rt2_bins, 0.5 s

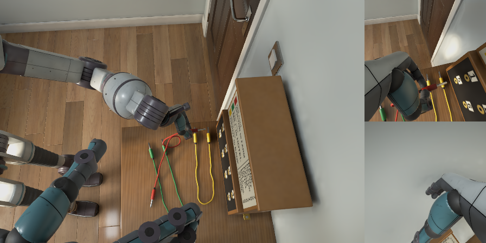R 601 -158 760, 58 74 -34, 81 -56 17, 119, tips 21 -14 152, 30 130 154, 6 130 155. L 682 129 125, 50 -39 -77, 9 -86 50, 0, tips 26 -42 133, 27 -69 136, 8 -56 79. Base. Camera 649 -205 1078, 1 37 -93, 100 3 2

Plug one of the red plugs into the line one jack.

0 128 128 128 128 128 128 0 128 128 128 128 128 128 128 128 128 136 129 126 127 133 125 255 128 129 129 128 127 129 128 128 127 128 128 128
